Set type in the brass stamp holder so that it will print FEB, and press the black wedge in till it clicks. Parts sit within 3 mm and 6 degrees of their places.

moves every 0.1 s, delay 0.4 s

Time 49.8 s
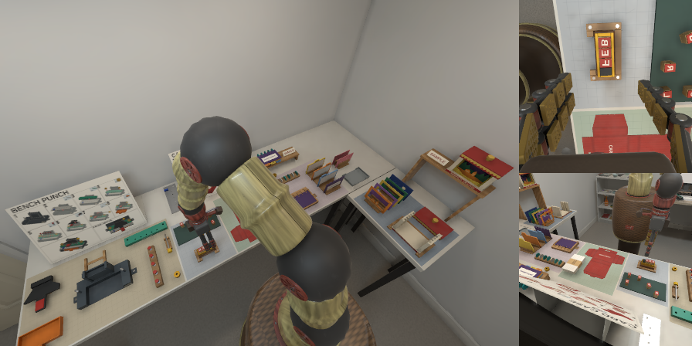C550 R444719341500600500450500587080e485559307

hold
hold
hold
hold
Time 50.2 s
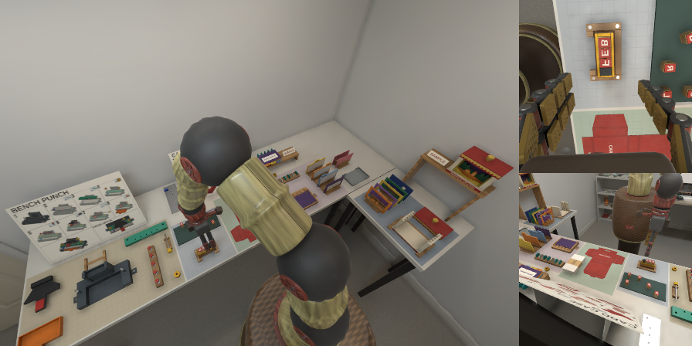C550 R444719341500600500450500587080e485559307

done
